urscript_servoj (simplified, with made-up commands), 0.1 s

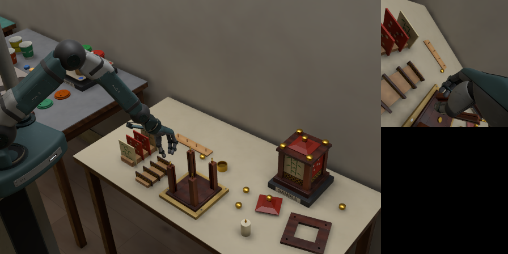R joints -60 49 103 -3 -28, 346 487 153, 21 -19 -96, 14 98 -16, 22, tips 15 28 124, 24 66 125, 6 65 125. Torso joints 753. Base. Camera 1317 -664 1361, -48 65 -59, 83 55 -7
servoj([-1.0433, 0.8540, 1.8045, -0.0489, -0.4842])
rq_move(197)
set_thumb([0.015, 0.028, 0.124])
set_index([0.024, 0.066, 0.125])
set_middle([0.006, 0.065, 0.125])
set_torso([0.753])
set_base([0.000, 0.000, 0.0000])

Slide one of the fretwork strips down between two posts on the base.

servoj([-1.1137, 0.9301, 1.7795, -0.1642, -0.3903])
rq_move(199)
set_thumb([0.015, 0.030, 0.124])
set_index([0.024, 0.065, 0.125])
set_middle([0.006, 0.064, 0.125])
set_base([0.000, 0.000, -0.0001])
